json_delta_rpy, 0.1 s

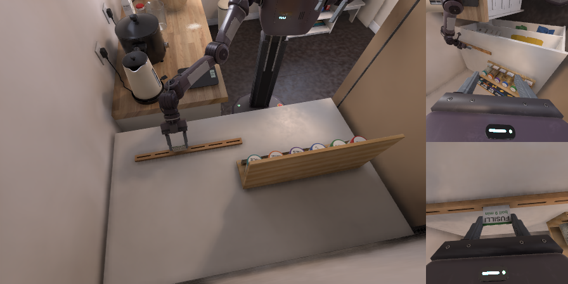R 724 -519 52, 64 14 -75, -21 98 0, 61. L 333 66 413, 46 -45 -76, -9 84 -54, 80. Base. Camera 1157 -308 862, -49 -6 -87, -4 100 -4

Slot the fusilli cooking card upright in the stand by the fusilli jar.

{"right": {"position": {"x": -0.9, "y": 3.1, "z": 6.7}, "grip": 0.51}}
